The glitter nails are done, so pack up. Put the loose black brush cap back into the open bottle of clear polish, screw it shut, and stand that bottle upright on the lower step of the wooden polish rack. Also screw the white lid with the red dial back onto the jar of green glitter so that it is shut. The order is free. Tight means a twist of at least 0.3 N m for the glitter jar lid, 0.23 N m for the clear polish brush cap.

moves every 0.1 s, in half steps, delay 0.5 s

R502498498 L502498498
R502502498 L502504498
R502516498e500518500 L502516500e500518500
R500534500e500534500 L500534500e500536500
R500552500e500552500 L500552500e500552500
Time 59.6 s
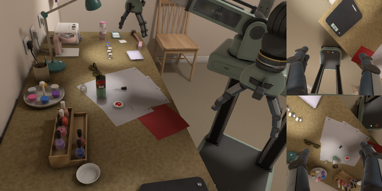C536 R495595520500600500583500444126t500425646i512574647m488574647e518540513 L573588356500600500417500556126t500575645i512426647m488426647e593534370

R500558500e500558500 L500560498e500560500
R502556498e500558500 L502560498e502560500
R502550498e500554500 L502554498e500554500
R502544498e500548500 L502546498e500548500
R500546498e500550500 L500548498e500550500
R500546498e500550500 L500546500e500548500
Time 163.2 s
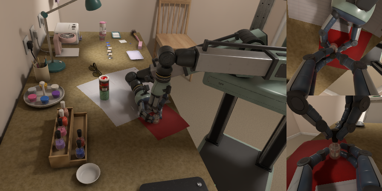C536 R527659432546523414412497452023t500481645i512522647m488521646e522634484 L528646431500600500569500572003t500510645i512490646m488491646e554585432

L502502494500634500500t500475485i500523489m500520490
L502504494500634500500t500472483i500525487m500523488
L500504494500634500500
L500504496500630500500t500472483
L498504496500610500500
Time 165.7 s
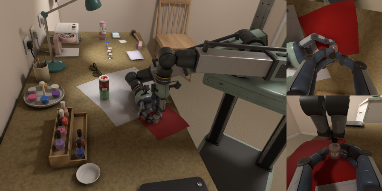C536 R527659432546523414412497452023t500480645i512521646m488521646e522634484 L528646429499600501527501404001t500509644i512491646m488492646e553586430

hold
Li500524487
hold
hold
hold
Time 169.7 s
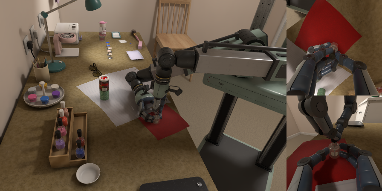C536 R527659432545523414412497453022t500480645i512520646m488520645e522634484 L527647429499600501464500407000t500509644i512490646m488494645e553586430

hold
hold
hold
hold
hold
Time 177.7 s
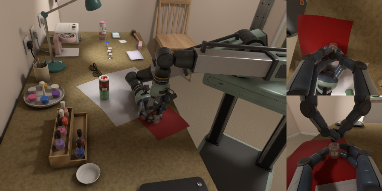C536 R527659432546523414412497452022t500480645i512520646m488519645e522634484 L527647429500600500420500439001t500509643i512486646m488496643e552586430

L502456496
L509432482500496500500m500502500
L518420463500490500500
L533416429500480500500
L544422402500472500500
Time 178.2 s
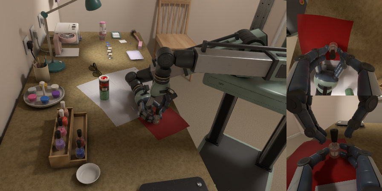C536 R527659432546523414412497452022t500481645i512521646m488520645e522634484 L527647430500600500421500439037t500527646i512474647m488471647e552586431

L553432382502468500500
L557442374502466500500
L557450374500466500500
L555454378500466498500
L551460390500470498500
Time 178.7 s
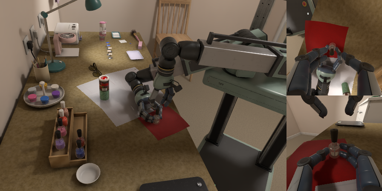C536 R527659432546523414412497452022t500481645i512521646m488520645e522634484 L529634425499600500424499436034t500526646i512475647m488475647e555575427

L544464402500474498500
L539470418500478500500
L531474433498482500500
L522484455498488500500
L511490476
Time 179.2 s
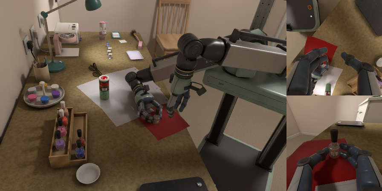C536 R527659432546523414412497452022t500481645i512521646m488520645e522634484 L541622400499600500441500419034t500526646i512475647m488475647e565565406

hold
hold
hold
hold
hold
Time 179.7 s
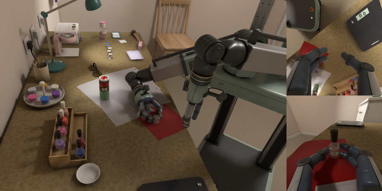C536 R527659432546523414412497452022t500481645i512521646m488520645e522634484 L548616384499600500454500411034t500526646i512475647m488475647e572560392

L500500500
hold
L500500500
hold
hold
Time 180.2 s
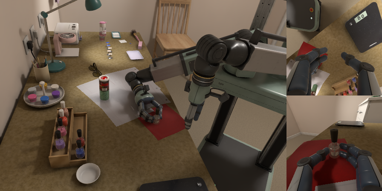C536 R527659432546523414412497452022t500481645i512521646m488520645e522634484 L549616383500600500455500411034t500526646i512475647m488475647e572560391

hold
hold
hold
hold
hold
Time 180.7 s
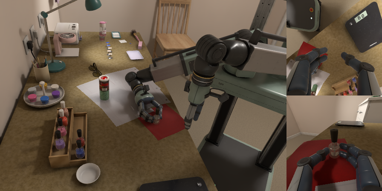C536 R527659432546523414412497452022t500481645i512521646m488520645e522634484 L548616383500600500455500411034t500526646i512475647m488475647e572560391

hold
hold
hold
hold
hold
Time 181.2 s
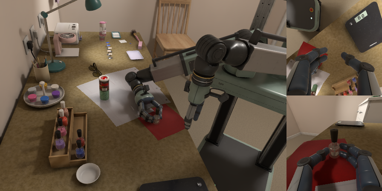C536 R527659432546523414412497452022t500481645i512521646m488520645e522634484 L548616383500600500455500411034t500526646i512475647m488475647e572560391

hold
hold
hold
hold
Rt500521491i500484495m500487496
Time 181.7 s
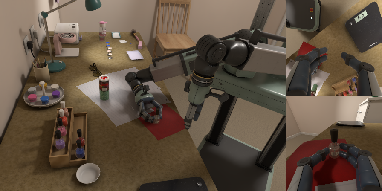C536 R527659432546523414412497452022t500481645i512521646m488520645e522634484 L548616383500600500455500411034t500526646i512475647m488475647e572560391

Rt500506497i500496498m500497499
Rt500493500i500505500m500506501
Rt500490500i500507500m500508501
Rt500490500i500507500m500509501
Rt500494500m500505500
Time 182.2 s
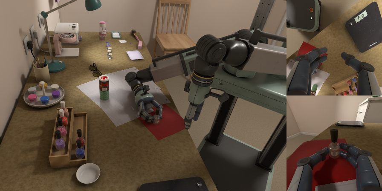C536 R527659432546523414412497452022t500481645i512521646m488520645e522634484 L548616383500600500455500411034t500526646i512475647m488475647e572560391

R502498500t500499500i500502500m500502500
hold
Ri500499500
hold
R500486498510500504500
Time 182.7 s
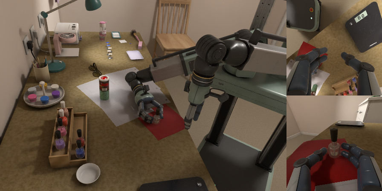C536 R527659432546523414412497452035t500474645i512526646m488525646e522634484 L548616383500600500455500411034t500526646i512475647m488475647e572560391

R500468498522502511500
R502452496535502515500
R502444496541502518500
R502448496539500516500
R500454496533500515500
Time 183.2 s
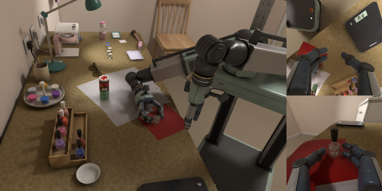C536 R527659432546523414412497452040t500471645i512528646m488528646e522634484 L548616383500600500455500411034t500526646i512475647m488475647e572560391

R500470496524500511500
R500482498
hold
hold
hold
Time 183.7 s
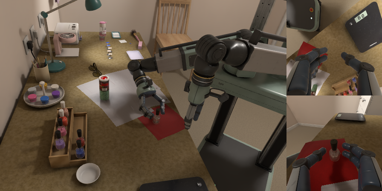C536 R527651432542545421412499452040t500471645i512528646m488528646e526617480 L548616383500600500455500411034t500526646i512475647m488475647e572560391

hold
hold
hold
hold
hold
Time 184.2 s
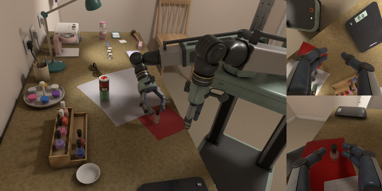C536 R527648431540555426412500452040t500471645i512528646m488528646e527609478 L548616383500600500455500411034t500526646i512475647m488475647e572560391

hold
hold
hold
hold
hold
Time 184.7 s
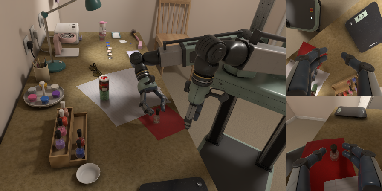C536 R527648431540555426412500452040t500471645i512528646m488528646e527609478 L548616383500600500455500411034t500526646i512475647m488475647e572560391

hold
hold
hold
hold
hold
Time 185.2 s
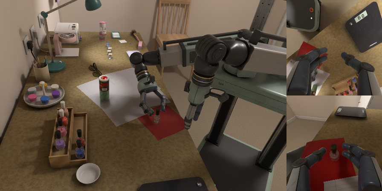C536 R527648431540555426412500452040t500471645i512528646m488528646e527609478 L548616383500600500455500411034t500526646i512475647m488475647e572560391

hold
hold
Rt500505500i500496500m500496500
hold
Ri500496500m500496500
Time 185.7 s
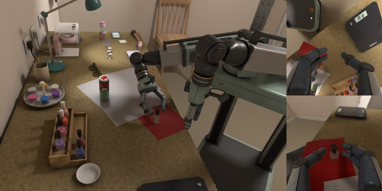C536 R527648431540555426412500452040t500471645i512528646m488528646e527609478 L548616383500600500455500411034t500526646i512475647m488475647e572560391

Rt500505500i500496500m500496500
Ri500496500m500496500
Rt500504500i500496500m500496500
Rt500504500i500496500m500496500
Rt500504500i500496500m500496500
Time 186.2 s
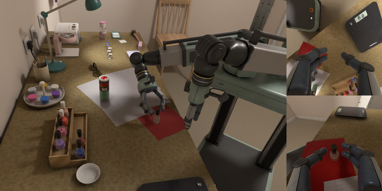C536 R527648431540555426412500452034t500474645i512525646m488526646e527609478 L548616383500600500455500411034t500526646i512475647m488475647e572560391

Rt500504500i500496500m500496500
Rt500504500i500496500m500496500
Rt500504500i500496500m500496500
Rt500504500i500496500m500496500
Rt500504500i500496500m500496500
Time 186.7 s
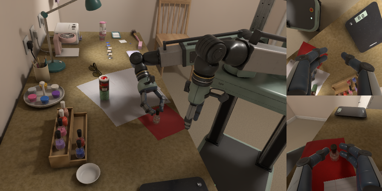C536 R527648431540555426412500452023t500480645i512520646m488521646e527609478 L548616383500600500455500411034t500526646i512475647m488475647e572560391

Rt500499500i500501500m500496500
Rm500496500
Rm500496501
Rm500496500
Rm500495500
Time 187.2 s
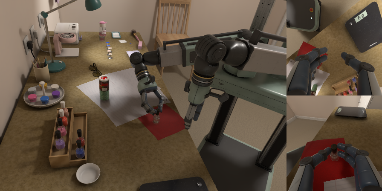C536 R527648431540555426412500452013t500485645i512515646m488515646e527609478 L548616383500600500455500411034t500526646i512475647m488475647e572560391

Rt500503499i500498500m500498499
Rt500508498i500495499m500496498
Rt500508497i500495498
Rt500507497i500495498m500495497
Rt500508497i500494498m500494497
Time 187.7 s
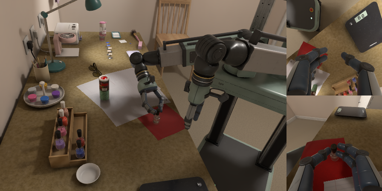C536 R527648431540555426412500452012t500484646i512516647m488510647e527609478 L548616383500600500455500411034t500526646i512475647m488475647e572560391

Rt500509497i500493498m500493497
Rt500509496
Ri500492497m500492497
hold
hold
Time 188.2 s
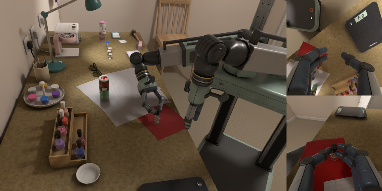C536 R527648431540555426412500452008t500486645i512514646m488509647e527609478 L548616383500600500455500411034t500526646i512475647m488475647e572560391

hold
hold
hold
hold
hold
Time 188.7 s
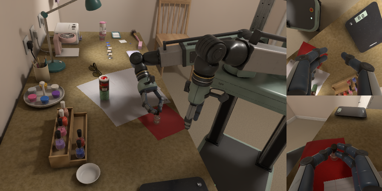C536 R527648431540555426412500452007t500487645i512514646m488509646e527609478 L548616383500600500455500411034t500526646i512475647m488475647e572560391

hold
hold
hold
hold
hold
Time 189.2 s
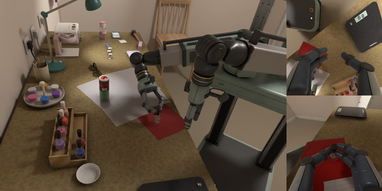C536 R527648431540555426412500452007t500487645i512514646m488508646e527609478 L548616383500600500455500411034t500526646i512475647m488475647e572560391

hold
hold
hold
hold
hold
